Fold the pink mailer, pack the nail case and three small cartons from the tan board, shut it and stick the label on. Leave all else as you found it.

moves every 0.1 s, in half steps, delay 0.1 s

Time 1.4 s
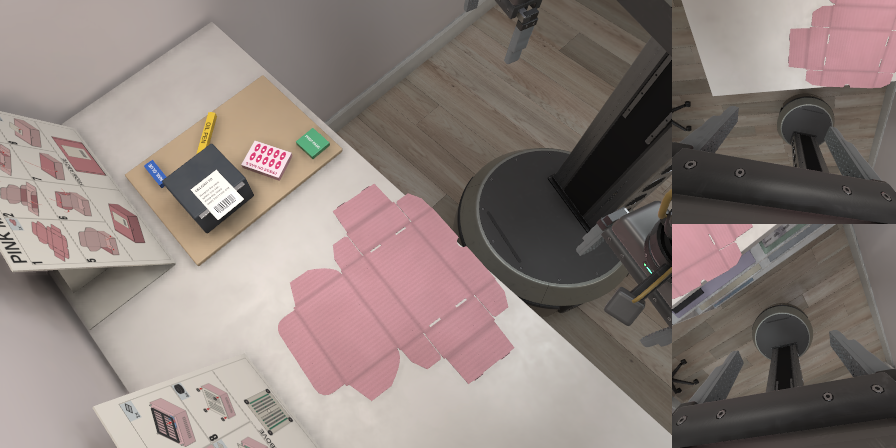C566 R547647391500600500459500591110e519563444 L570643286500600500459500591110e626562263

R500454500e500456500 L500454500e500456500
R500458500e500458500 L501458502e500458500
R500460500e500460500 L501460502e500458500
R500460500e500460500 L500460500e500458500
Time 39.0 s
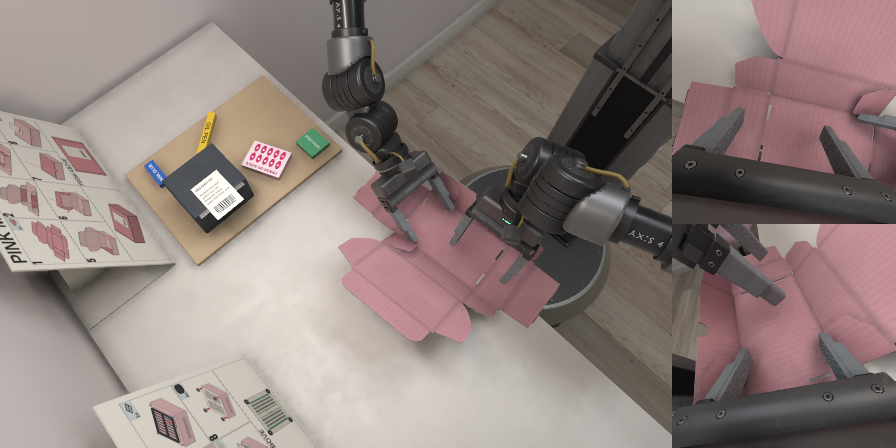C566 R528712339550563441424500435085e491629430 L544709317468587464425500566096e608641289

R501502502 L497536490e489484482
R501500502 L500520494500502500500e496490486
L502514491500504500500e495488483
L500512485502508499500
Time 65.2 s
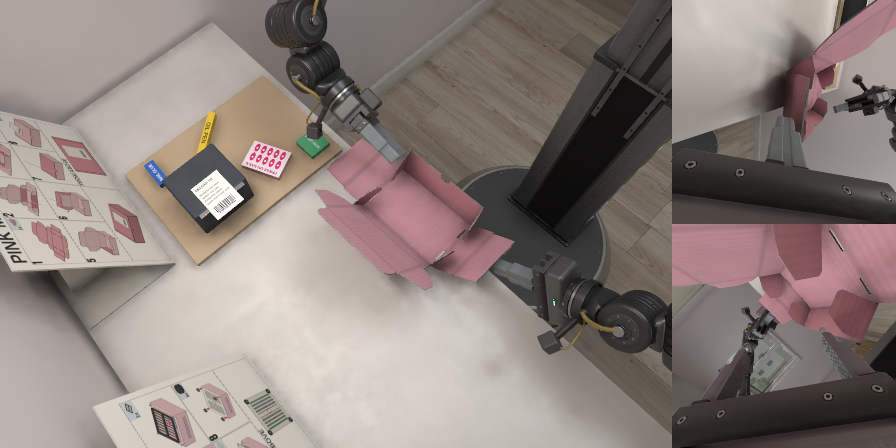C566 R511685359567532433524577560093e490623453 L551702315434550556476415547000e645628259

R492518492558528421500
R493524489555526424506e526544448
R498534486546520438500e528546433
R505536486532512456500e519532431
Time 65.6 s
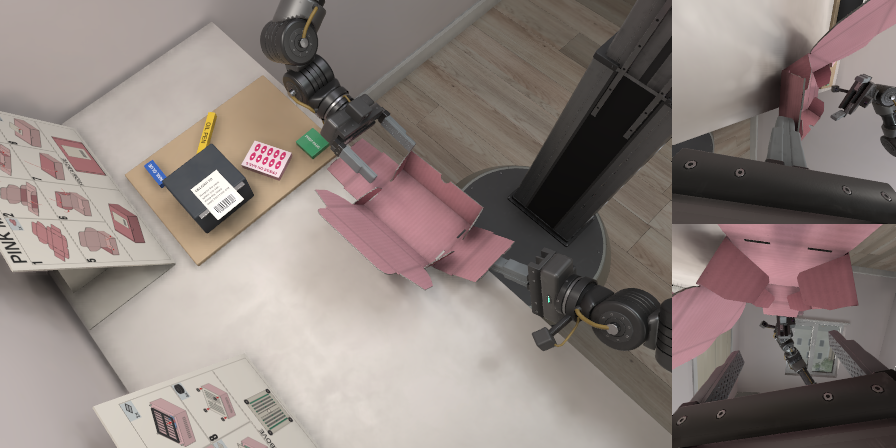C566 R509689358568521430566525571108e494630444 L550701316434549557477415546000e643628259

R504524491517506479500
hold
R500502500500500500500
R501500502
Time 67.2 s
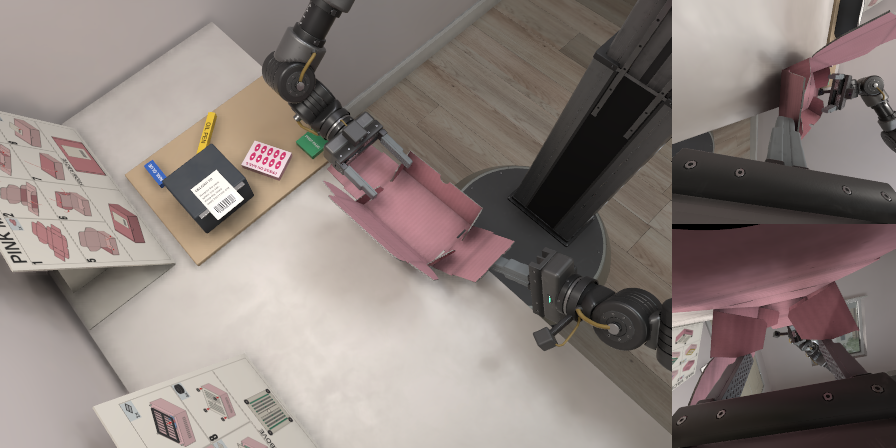C566 R509699356568517428573501569081e495634426 L550701316434549557477415547000e643628259

R502516506
R502516506504500501493
hold
R501514504504500501496
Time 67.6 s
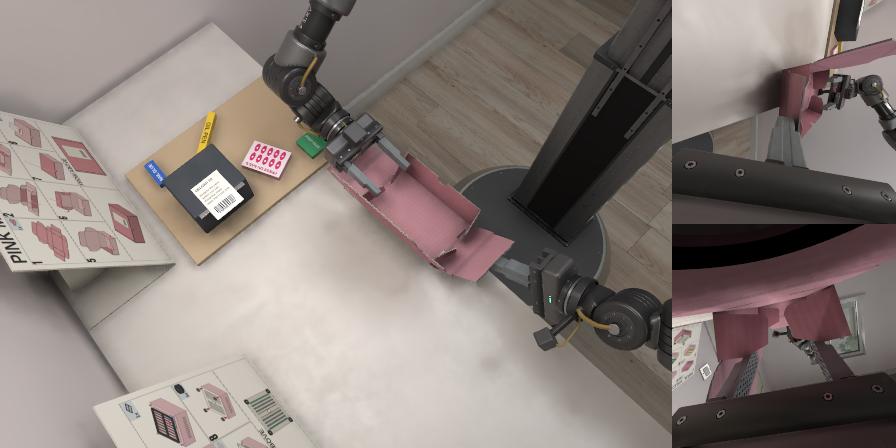C566 R510700356568516428572501569066e495634425 L551701316434549557477415546000e643628259

hold
R499512504502500501500
hold
hold
L495494514505502503510
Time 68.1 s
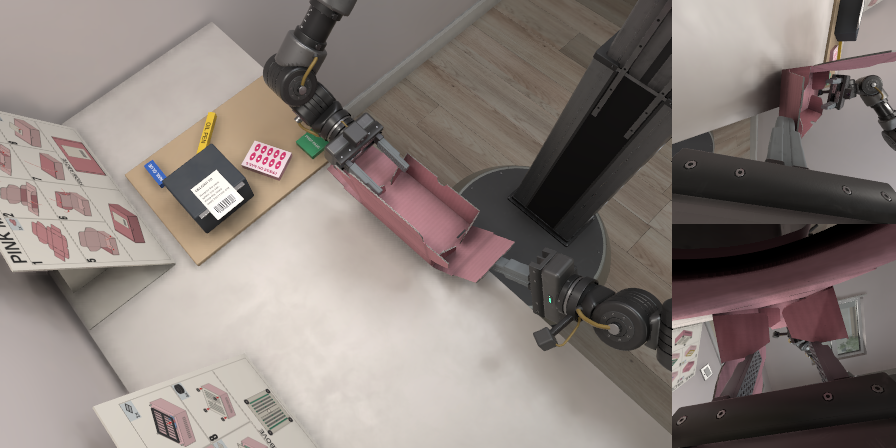C566 R510700356568516428572500569061e495634424 L551701316434549557477415546000e643628259

L491490527508502506519
L482488536508502508500
L475490531508502508522
L469492523508502506500
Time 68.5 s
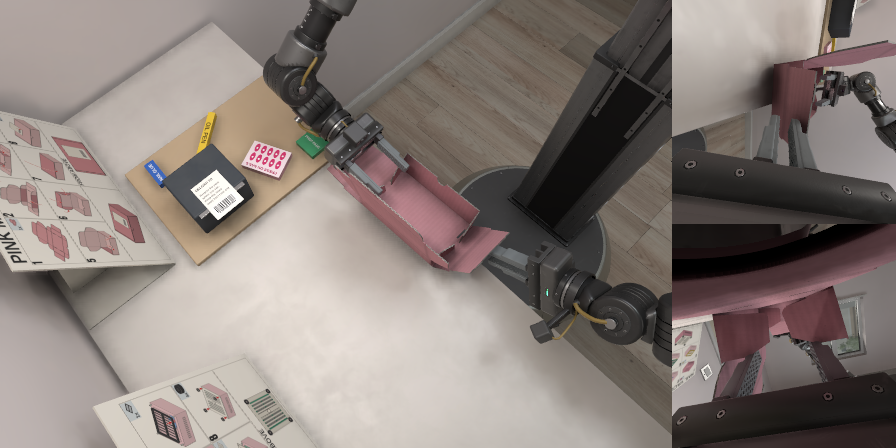C566 R510700356568516428572500569061e495634424 L548699321432543560481412543025e642631262

L465496517505500505504
L469498514503500503500
L478498510503500503500
L487498505
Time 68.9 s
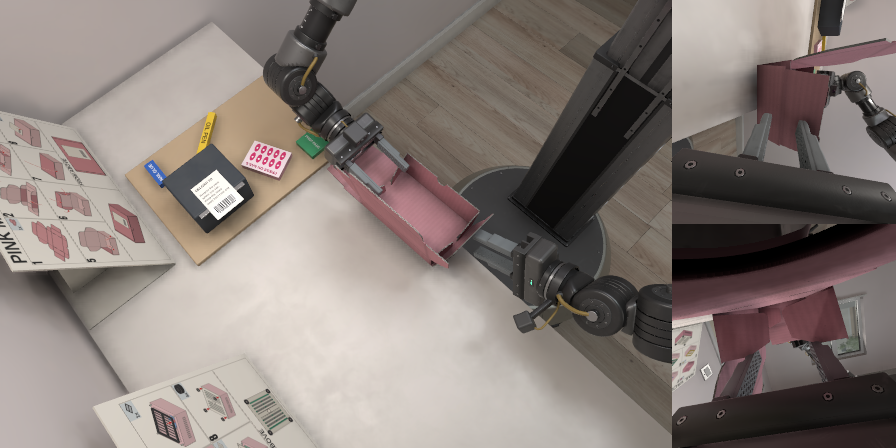C566 R510700356568516428572500569061e495634424 L543699324432539561484410540032e639633264

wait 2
L498502499
hold
L493502506499500498507
L484500517498500499500
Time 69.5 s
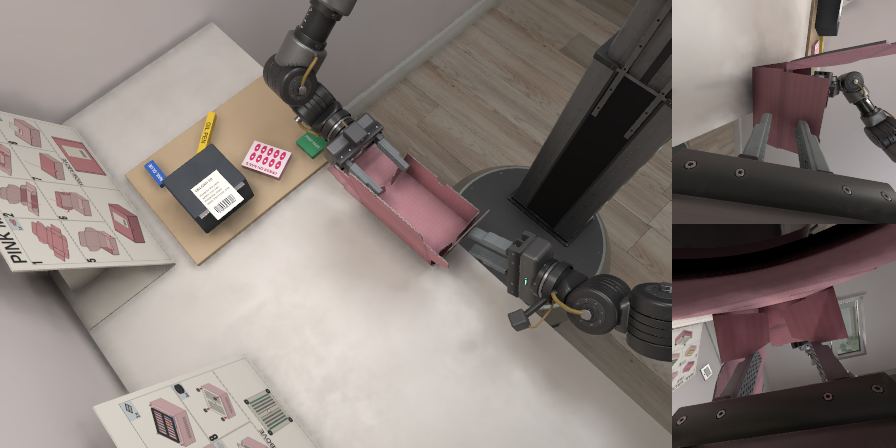C566 R510700356568516428572500569061e495634424 L542698325431538562485409539032e637633265

R499512504502500501493 L476500525496500499513
R499514504 L473500530
R499516504 L477502523498500501500e477504508
R501516504502500501494 L487500514
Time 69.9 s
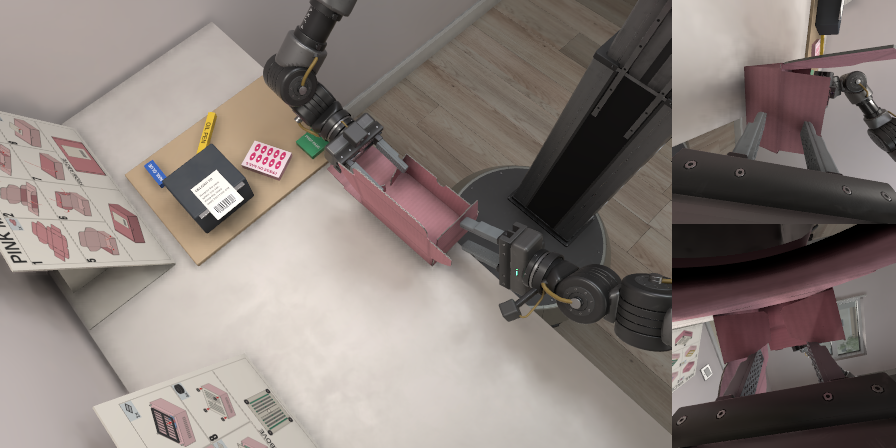C566 R510700356568516428572500569053e496634424 L538698329431540561484410541044e634634267

R501518504
R501516502 L498500501
hold
hold
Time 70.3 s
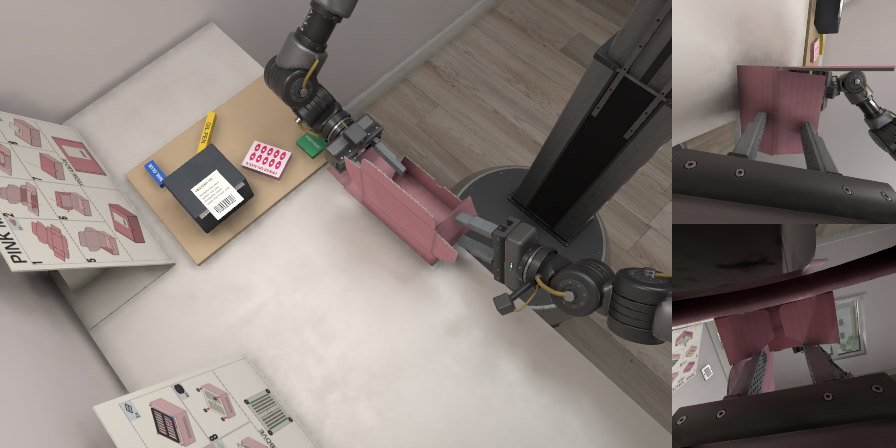C566 R510701356568516428573500569045e496634423 L537698330431539561485410541044e633634267

hold
R499516504502500501497 L495506503480496487500
L493508506459490476500
L489508507448486466500
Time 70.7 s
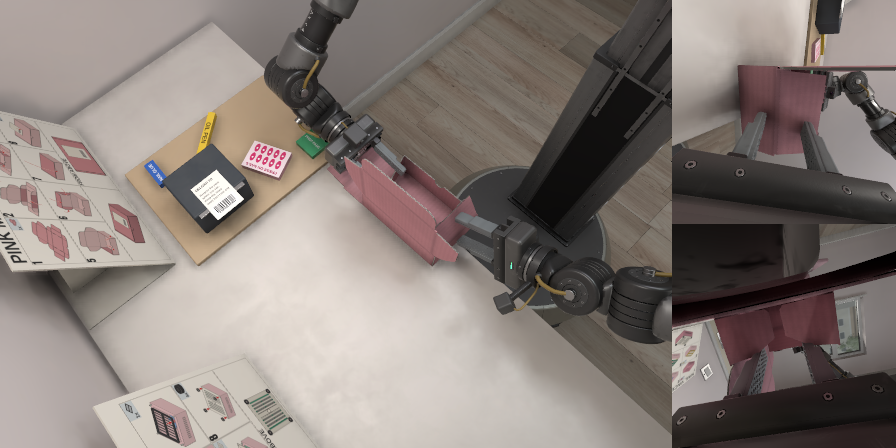C566 R510701356568516428572501569045e496634423 L537699331432544559482412544045e632634267

L490510509447484464500
R501514504504500501500 L489510507445482463500e411482517
L490512503443482463496e396486536
L491514498443480465500e390498560
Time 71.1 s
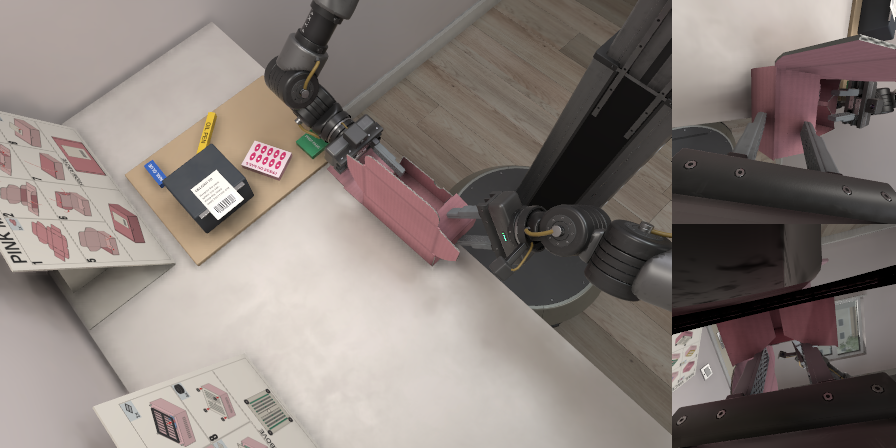C566 R510701356568516428573501569041e496634423 L536700332441575530459440568045e621631267

R501512504502500501503 L493516496444478467493e395516589
L492516494447476472496e418536612
L494516493453478477493e453556628
L498522494463482479500e483558618
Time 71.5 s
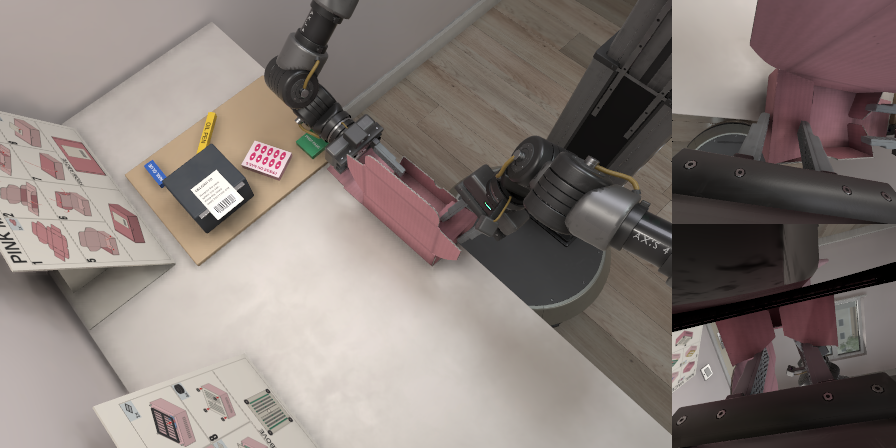C566 R510701356568516428573501569042e496634423 L535703332457590492440478577037e602633283

L502528493477488481493e497542585
L511528487489492488500
L514526484497496495493
R499514504 L512516484
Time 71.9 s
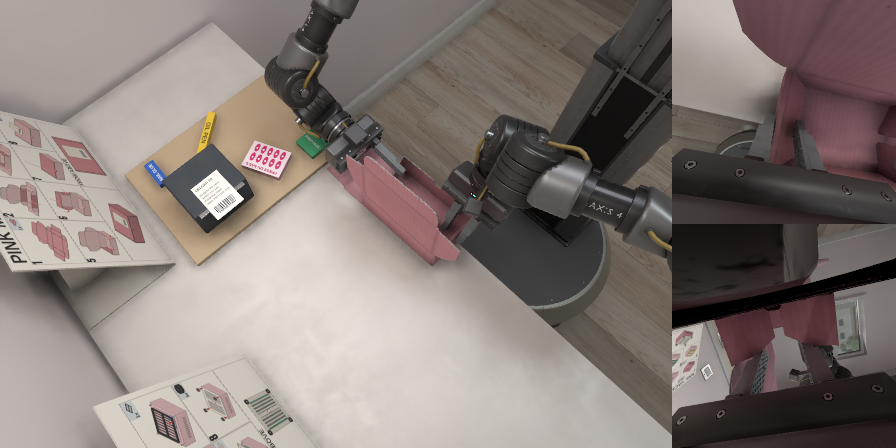C566 R510701356568516428573501569042e496634423 L535707331469591472431499573024e600642300

L507510488499500498493
L506508490
L506508490498500499494
hold
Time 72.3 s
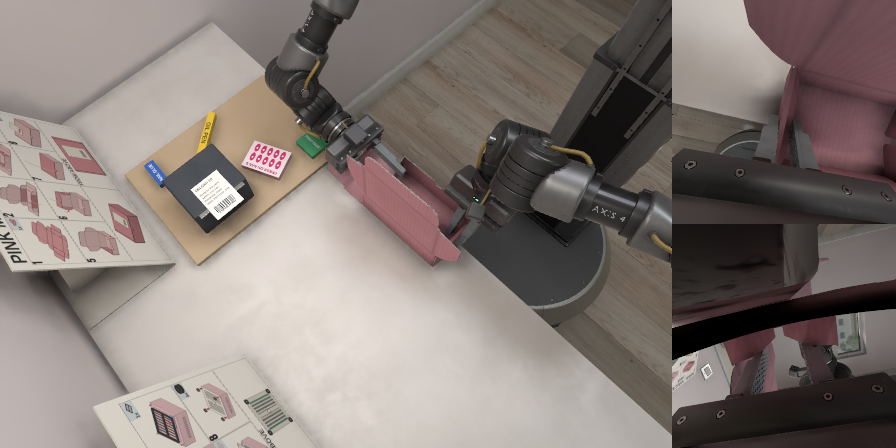C566 R510701356568515428573501569042e496634422 L536708330468591472431498572015e601641298

L506508490497500497494
hold
hold
L504510491
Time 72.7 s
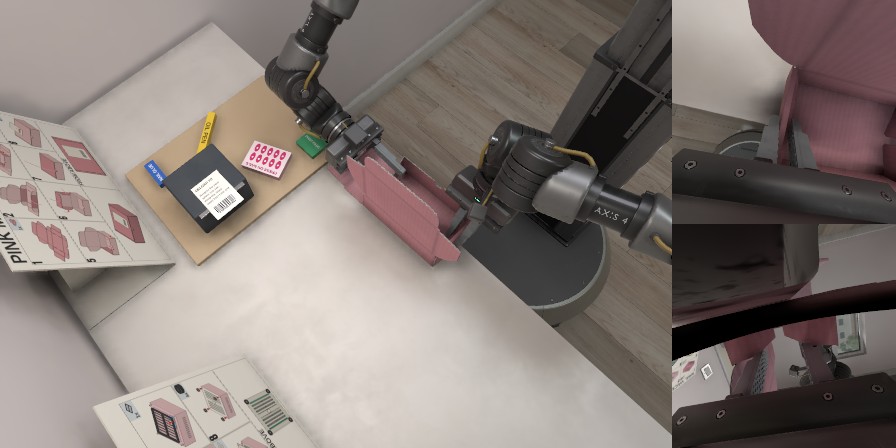C566 R510701356568515428573501569042e496634422 L536708330468590472431497572013e602641297

L504512491497500497504
L504516491
R499514504 L504520491
L504526491
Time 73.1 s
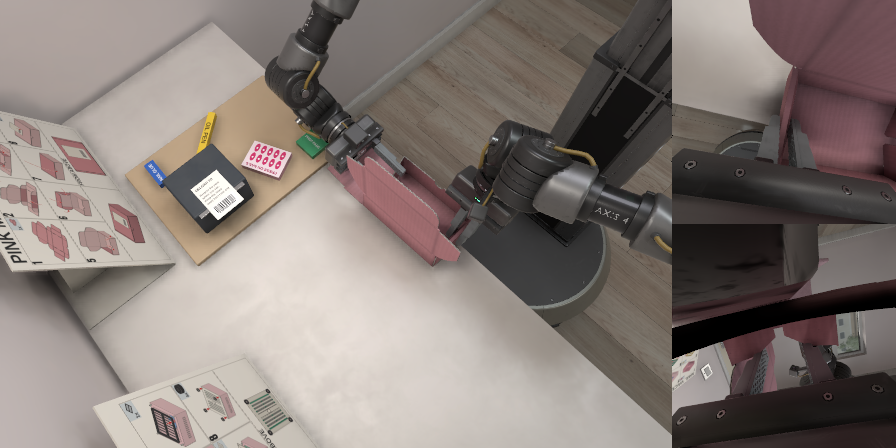C566 R510701356568516428573501569042e496634422 L537708330467590472431497573012e601641297

L504530491
L504532491
L504532491
L504524491
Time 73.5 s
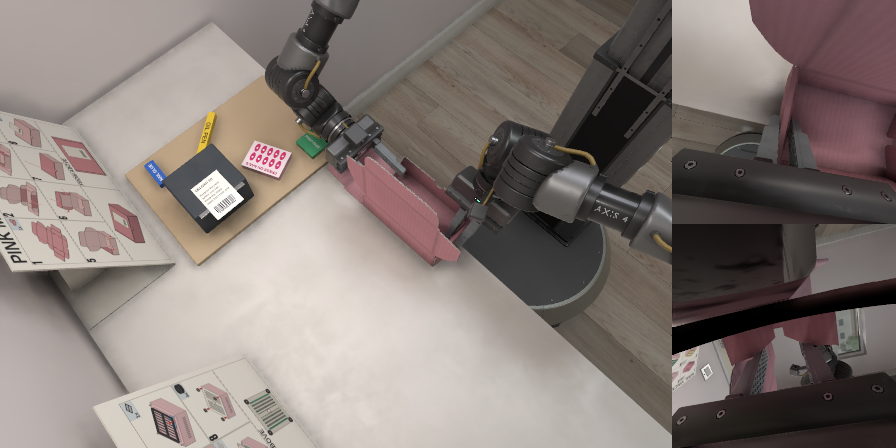C566 R510701356568516428573501569042e496634422 L536709330467590471431498572013e601640297

L504518491500500494504
hold
L504516493498500494504
hold
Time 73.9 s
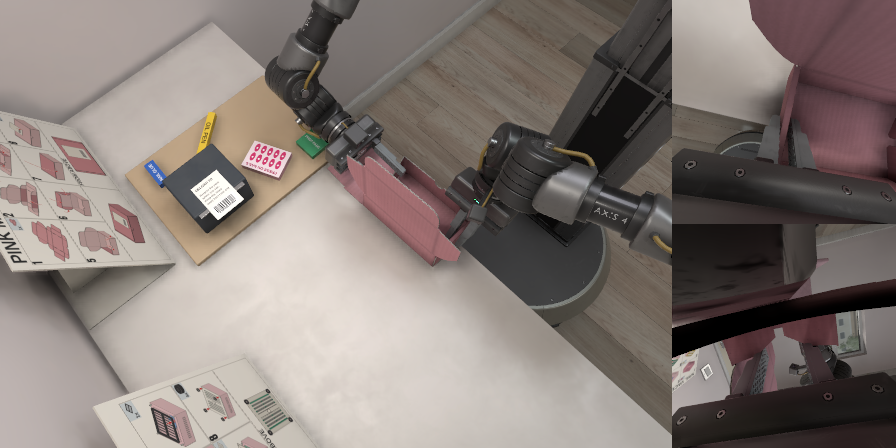C566 R510701356568516428573501569042e496634422 L537710330468590472431498572011e601641297

hold
L502516493499500496504
L501514496499500496504
L499508496499500498504
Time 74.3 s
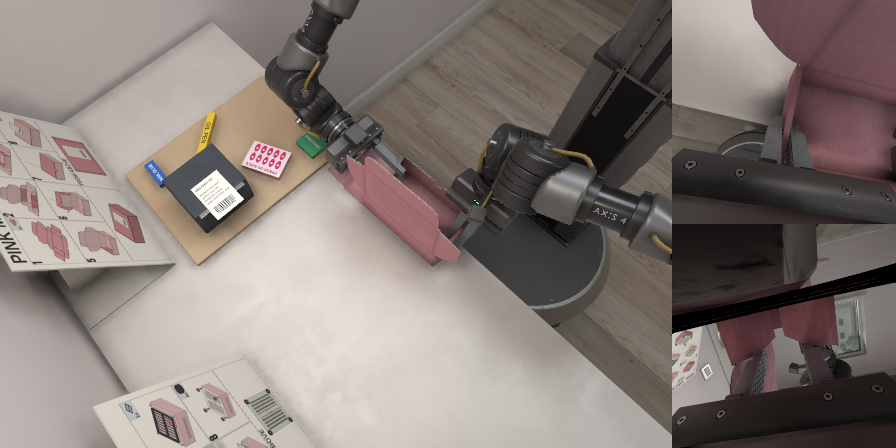C566 R510701356568516428573501569042e496634423 L537710329469590471431499572006e601641297

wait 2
L499504496500500500510
L499500496500500500505
hold
L499496498
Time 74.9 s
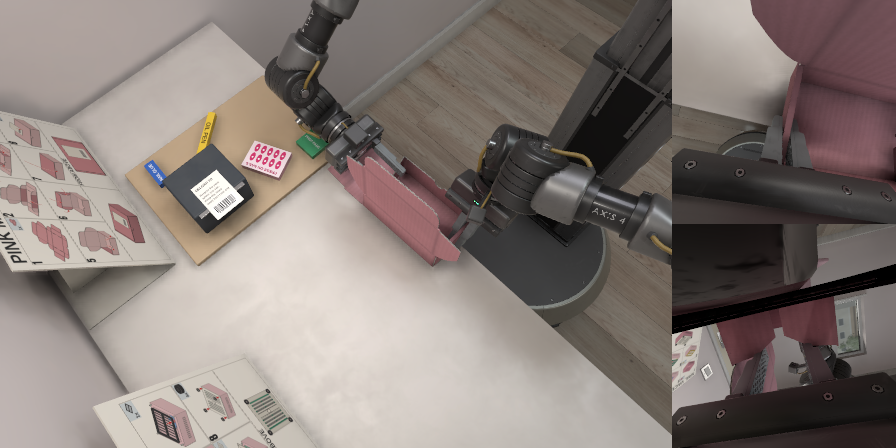C566 R510701356568515428573501569042e496634423 L537711329469590471431500572006e601641297

L499474498
L498454501502500499489e537538540
L498462499e535532532
L499484496502502501500e521514509
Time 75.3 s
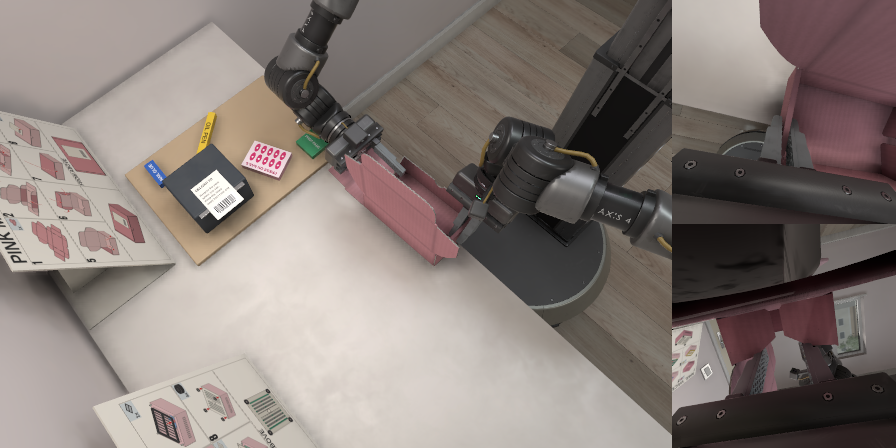C566 R510701356568515428572501569042e496634423 L537705329469591471431500573007e604644301

L499494496e508500490
hold
L499502498
L499508498
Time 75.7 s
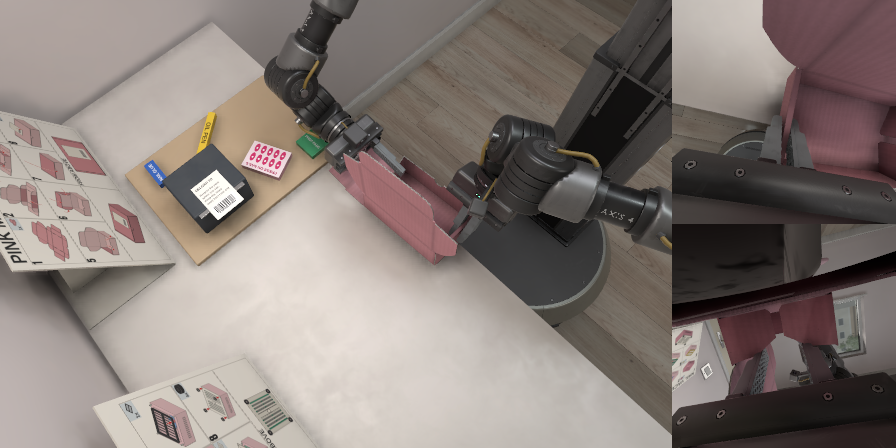C566 R510701356568515428573501569042e496634423 L537705329469591471432500573007e606646302

L499514498
L499514498
L498514501
L498516501501500502500
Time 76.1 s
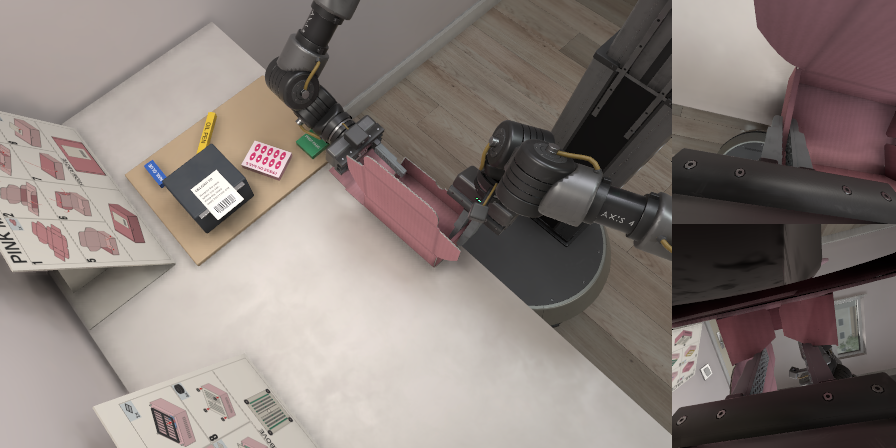C566 R510701355568515428573501569042e496634423 L537707329469591471431500573006e605644300

L496518501500500500500
L496520501
R496514507504500501500 L496518501
L496514501
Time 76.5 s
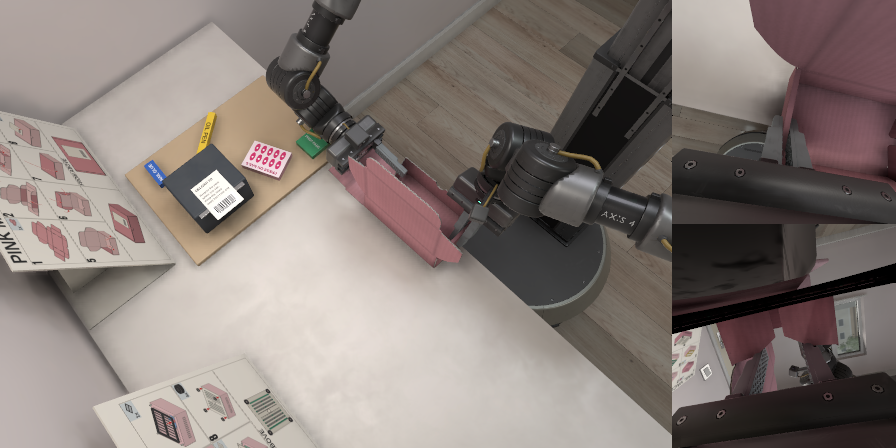C566 R511701355568516428573501569042e496634422 L537708329469590471431500573006e604643298

R494514508 L496512501501500498500
hold
L496512501500500500500
hold
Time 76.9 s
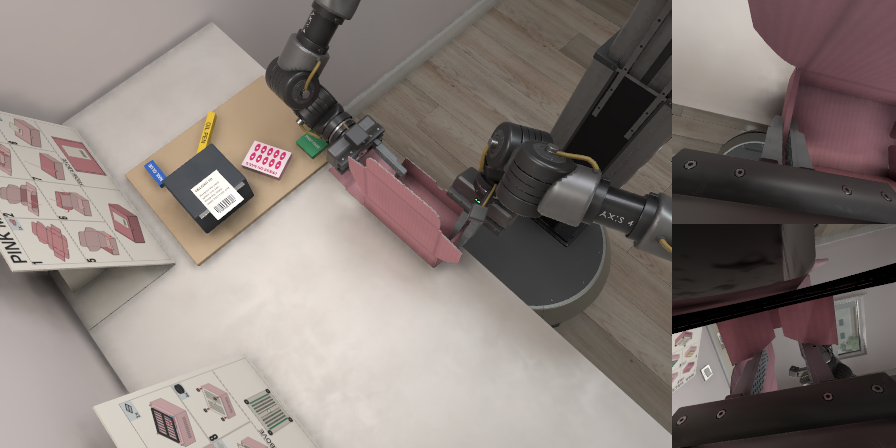C566 R510701355568516428573501569042e496634422 L537708329469591471431500573006e605644299

hold
R494510510
R494506510
R492504510
R492504510
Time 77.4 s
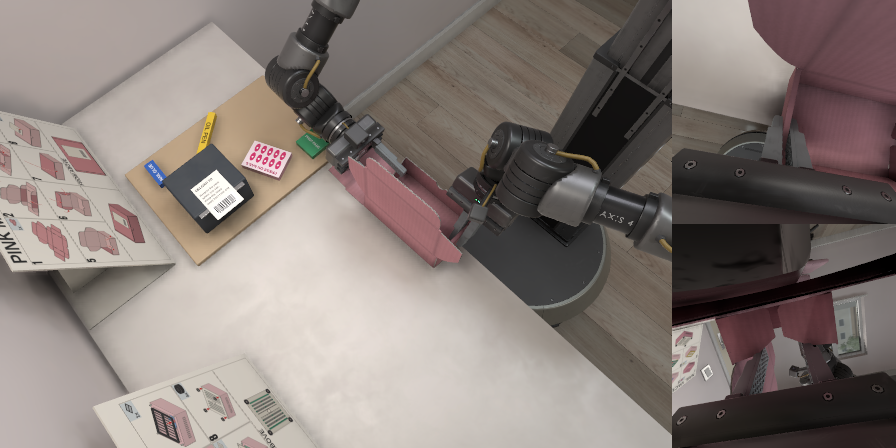C566 R510701356568516428573500569042e496634423 L537708329469591471431500573006e605644299

R492502508 L496508501
R495498505 L496504501
R497486505
R500470506499498502493 L498502499
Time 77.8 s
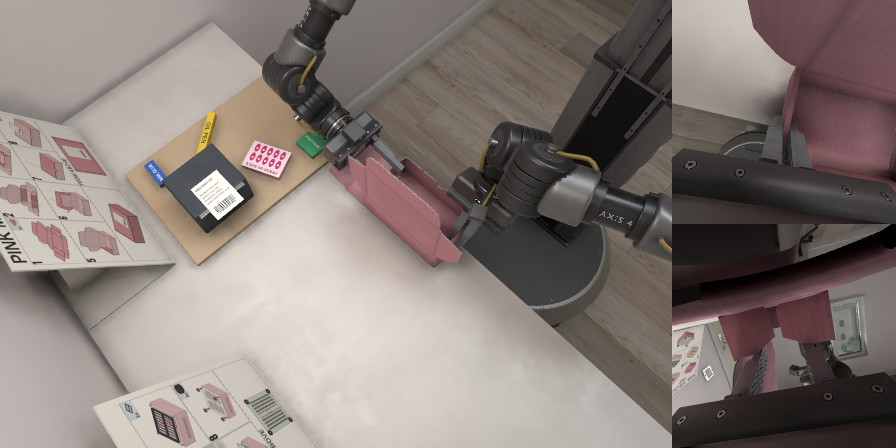C566 R509700357568517428573500569044e495634427 L537708329469591471431500573006e605644299

R497456521492494517500 L506502492
R495452536484488535500 L514502484
R491464546476484552493 L526502473500502500500e521496470
R492482541472482561500 L536502462500504500500e529496459
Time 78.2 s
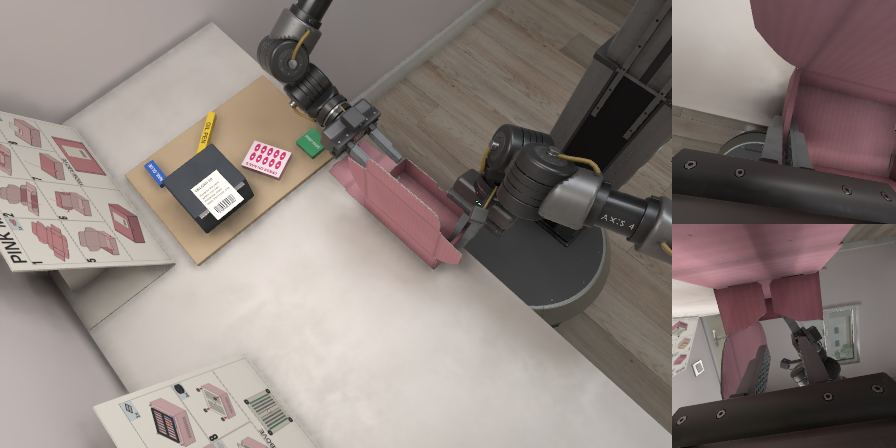C566 R508693361568522430569511571037e496633439 L538708327469591471431500573006e606644298

R493496537472480565493 L543502450e539494451
R492502533472478565500 L546504445500504500500
R492502533472478565493 L546502447
R494504533471478563500 L543502452499504498500
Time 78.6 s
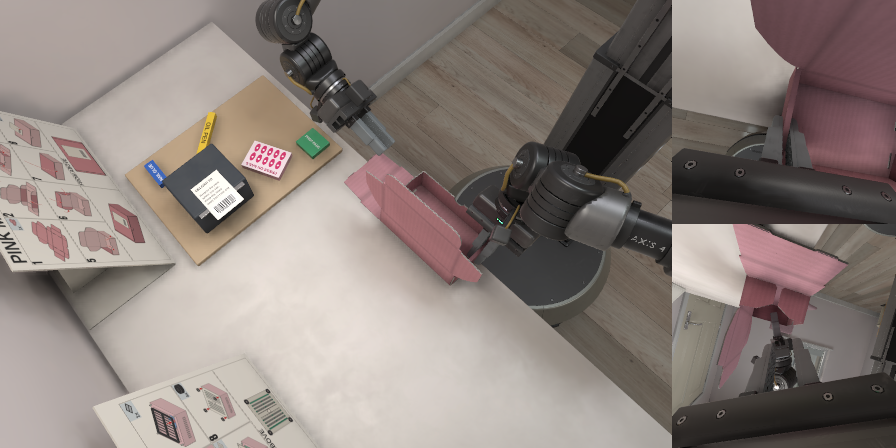C566 R507691369564539434545551573023e495628455 L546708319468591472433499574006e613643289

R497508530473476563494 L532504465
R500512525475472562500 L523504476
R505520519475470564497 L511504487
R512526513477468564500 L505506495
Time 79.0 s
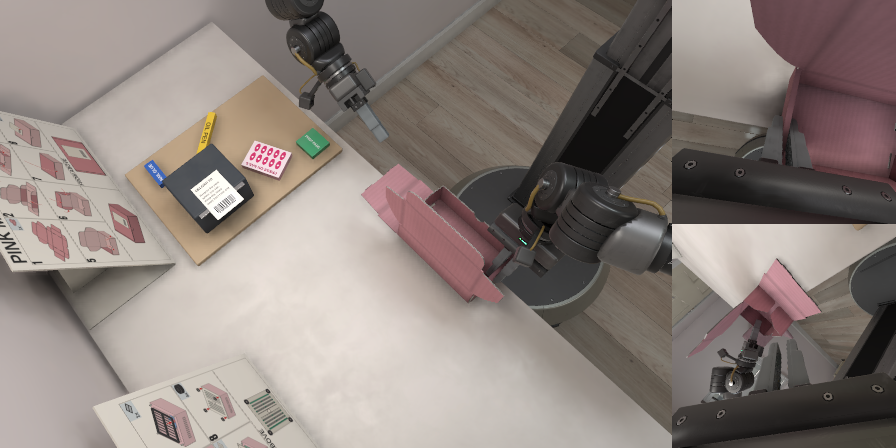C566 R506692375555553436504575566009e496623466 L552708311468591472434500575006e620641281

R517538508481466563497e502492516
R518548504484466558500
R511556501490476540500
R506556500497488519500
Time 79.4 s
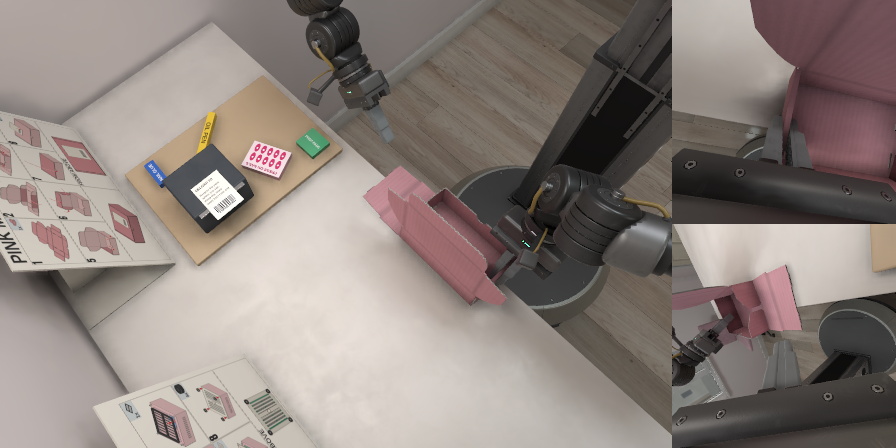C566 R509701377542567439453573549000e497622469 L553708310468591472434500575006e621641281

R500538500 L502508499500502500500
R502516499
hold
hold
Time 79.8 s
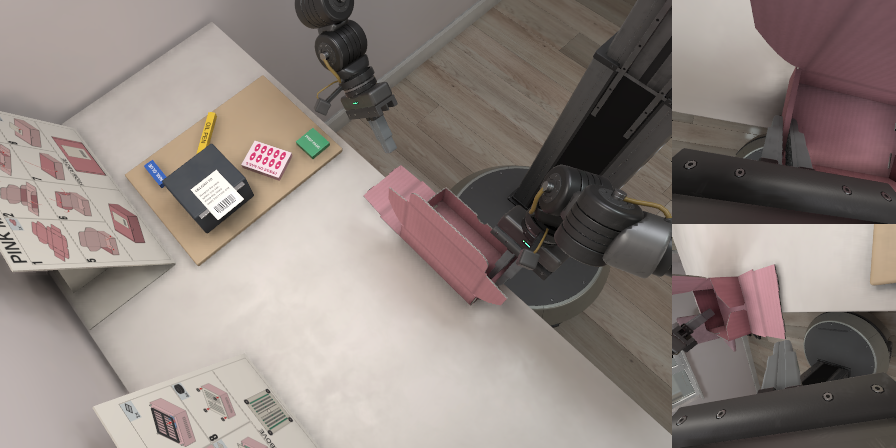C566 R510707377541569440448571547000e498624467 L553708310467590473435499576006e621641279

R498524499
R498550494
R505560486
R511550479
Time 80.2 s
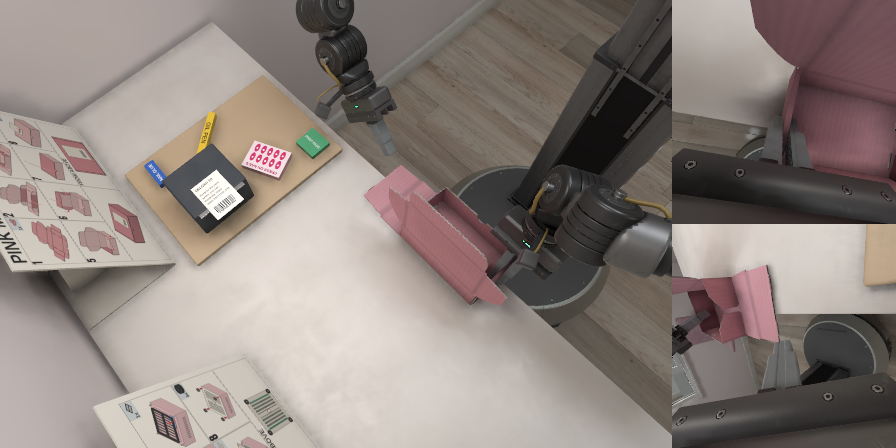C566 R510712377541569440448571547000e499627465 L553708310467590473435499576006e621641279

R523524469498500499500
R527498462495500497500
R522466467490498492500
R513444478485498489500
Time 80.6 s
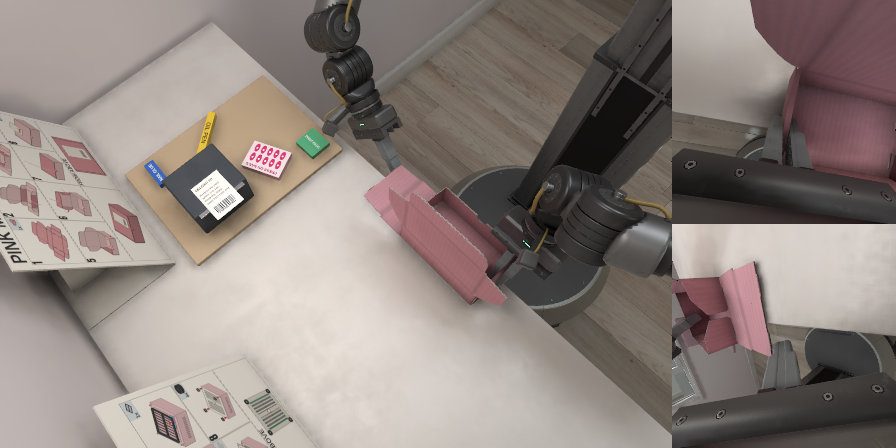C566 R514717370542567439449573545000e502632460 L553708310467590472435500576006e621641280

R508434481479496485500 L500508500
R510436477477496483510
R508452469480496487508
R507468465485498491511
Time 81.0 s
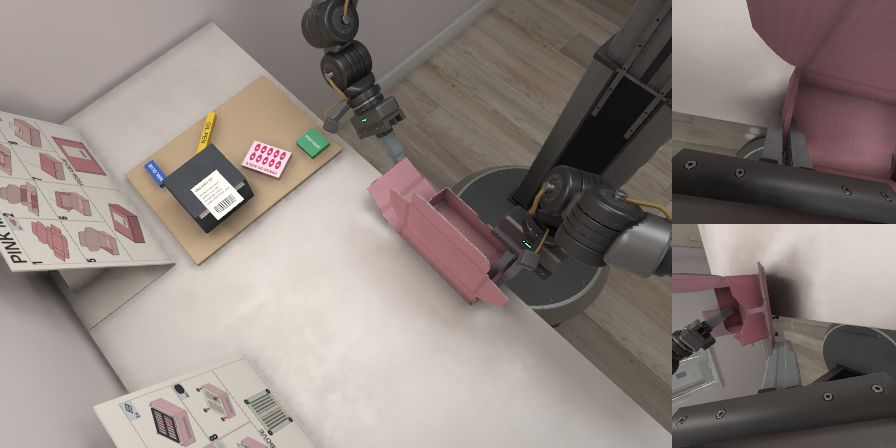C566 R516706367549555432455582535000e501631461 L553708310467590473435499576006e621641279

R504478460488498493500
R504482460488498495508
R504486466491498496500
R502490477493500498500
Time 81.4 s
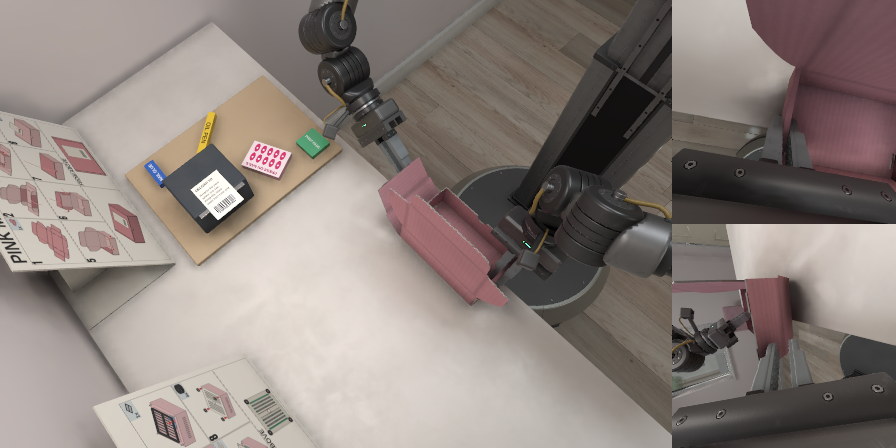C566 R517700359552546428458587526014e501632458 L553708310468591473435499576006e621641280

hold
hold
R499500498
hold
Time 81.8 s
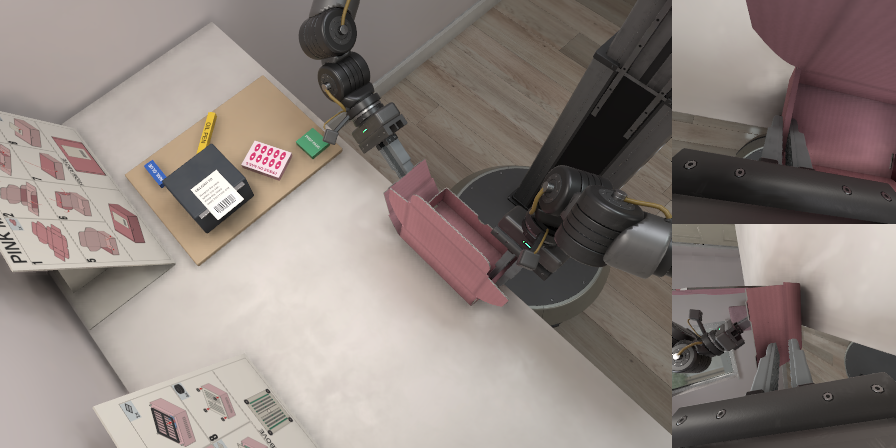C566 R517699357553543427459588523014e501633456 L553708310467590473435499576006e621641280

hold
hold
hold
R499502498
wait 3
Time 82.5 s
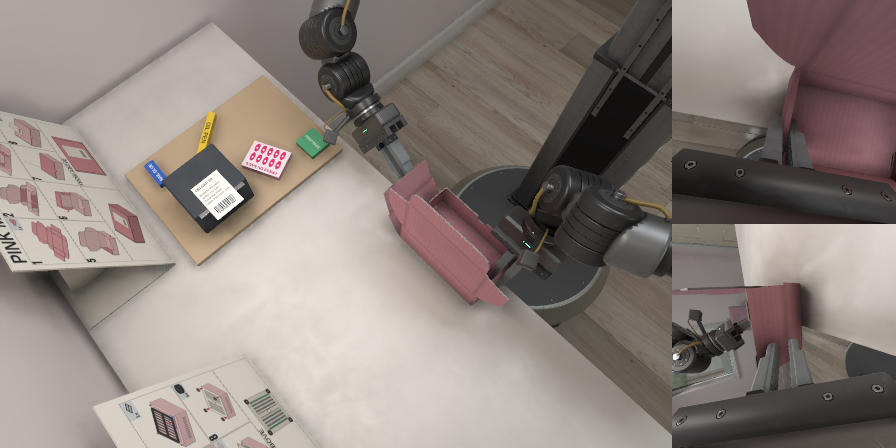C566 R517699357553543427459588523014e501633456 L553708310468590473435500576006e621641280

R499500496499500498511
R500500492
R503500487
R502500485498498499500
R502500485
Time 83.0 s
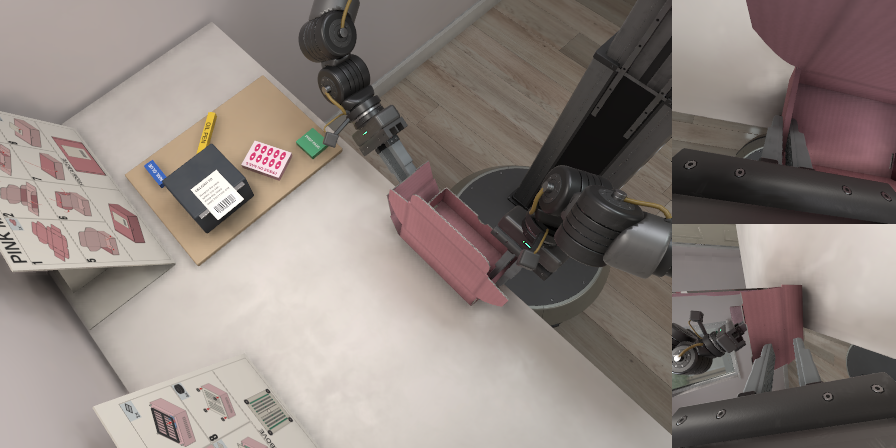C566 R518699355553543427460589522025e501634455 L553708310467590473435499576006e621641280

R502500485
R505500486499500498500
R503500487
R503500487498500499511
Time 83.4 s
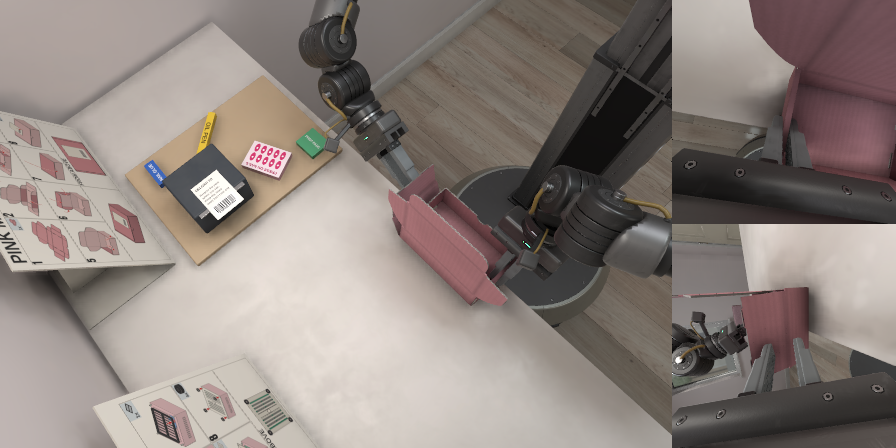C566 R518699352555541427461590521025e501635452 L553708310468590472435500576006e621641280

R502500485
R505500486
R505500486
R505500488
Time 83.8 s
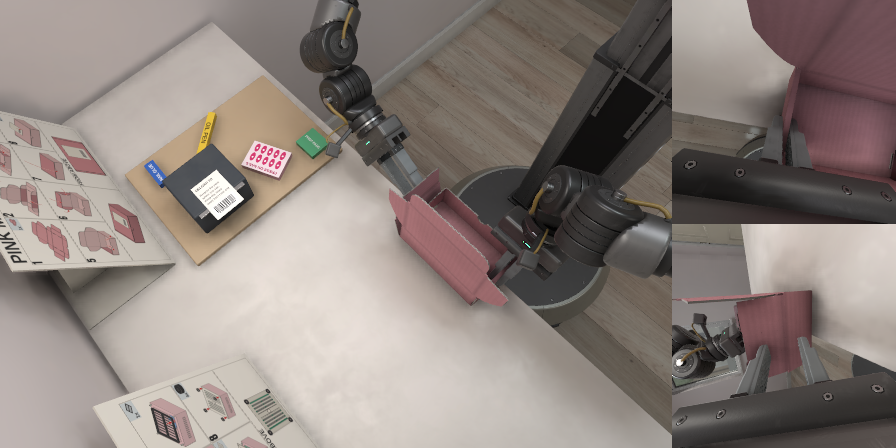C566 R519698350555540426461590520036e501636450 L553708310468591473435500576006e621641280

R505500488500498500500
R505500488
R505500486498500499500
R507502488498500499509
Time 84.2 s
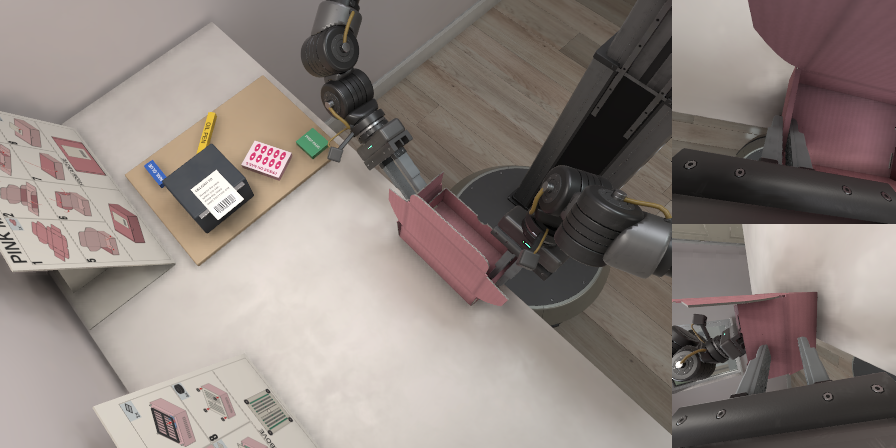C566 R520698348555540427461590519036e501636449 L553708310468591473435500576006e621641280

R507502488500500500500
R508500490
R508500490
R508500492
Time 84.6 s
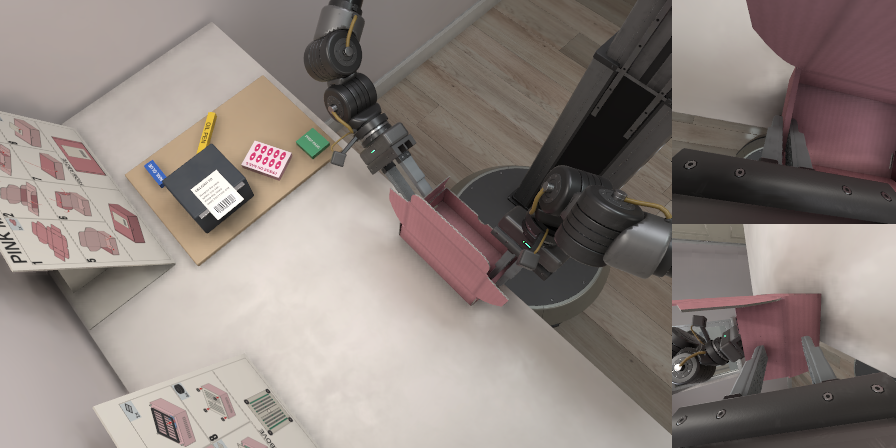C566 R522698346555539427461590519045e502637447 L553708310467590473435499576006e621641280

R508500490
R510500491501500502500
R510502489
R510502489
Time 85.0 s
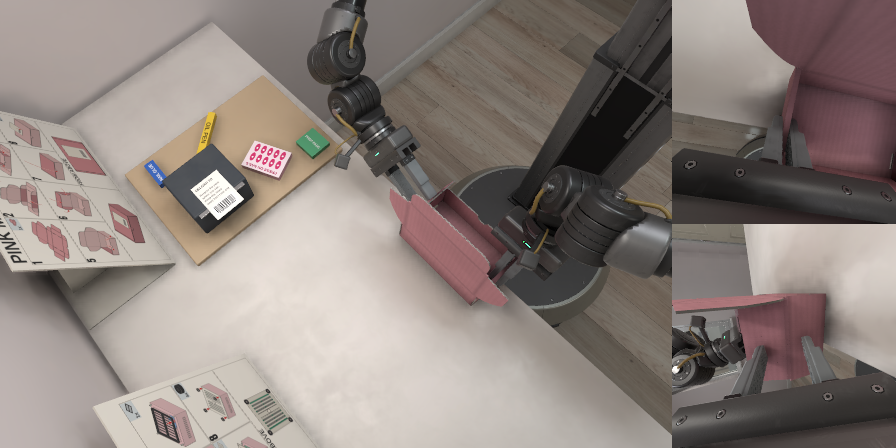C566 R523698344555540427460590519045e503638446 L553708310467590473435499576006e621641279

R506500492
R505500495
hold
hold
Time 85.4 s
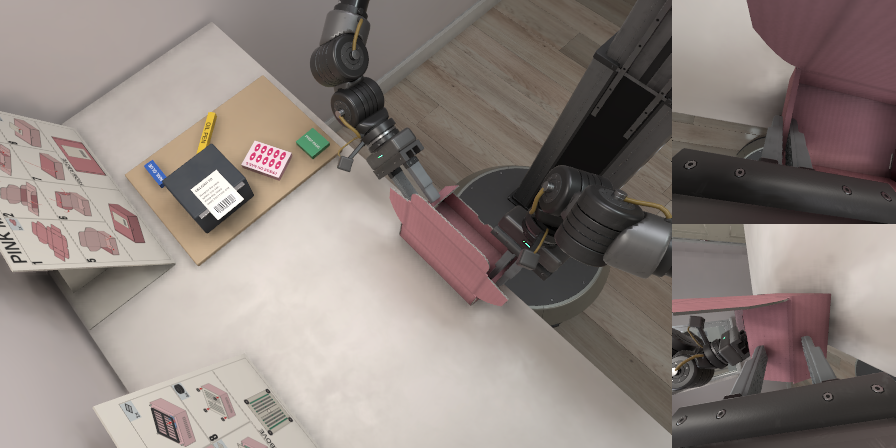C566 R525698343555540427460590519045e503638446 L553708310467590472435500576006e621641279

hold
R505504497512506522500e496494518
R509508496527510540500 Le492498500
R511508493536514551500
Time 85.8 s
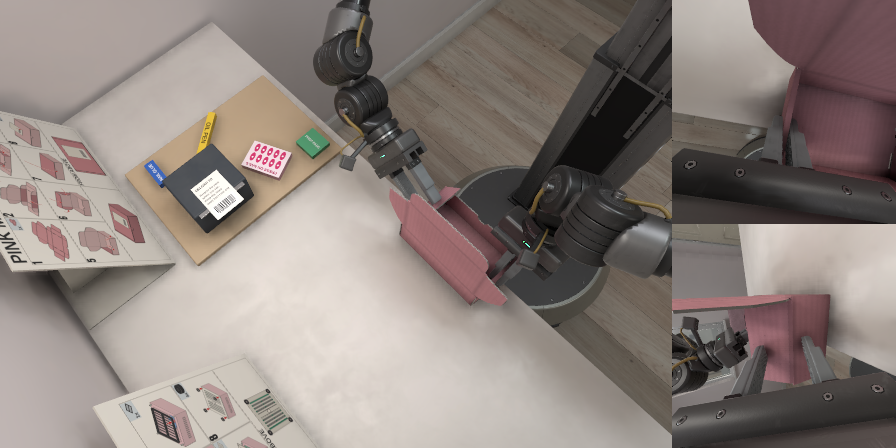C566 R525699343550548428453585524045e503638447 L553708310467590473435500576006e621641279

R506508492538518550500
R504508491538520552500
R502510491538520552496
R500514494536520552500
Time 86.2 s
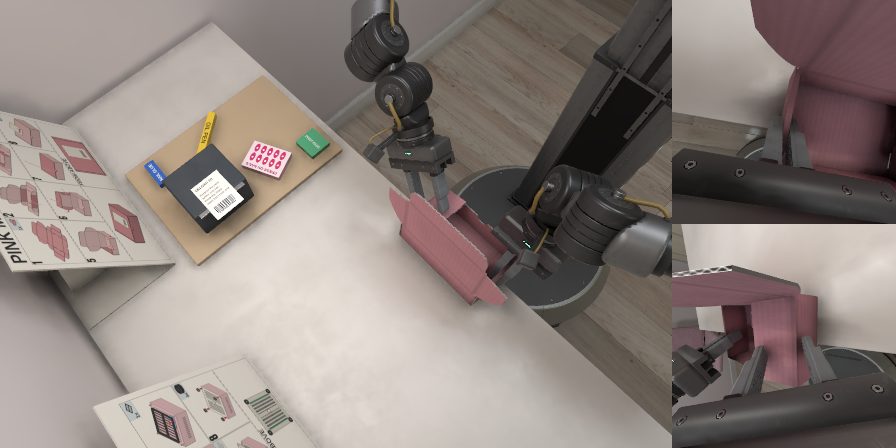C566 R527700341519578440433555550045e503639446 L553708310467590472435500576006e620640279

R497516495536522552493
R497518495532522550500
R497518495528520544494
R496524499523516533500
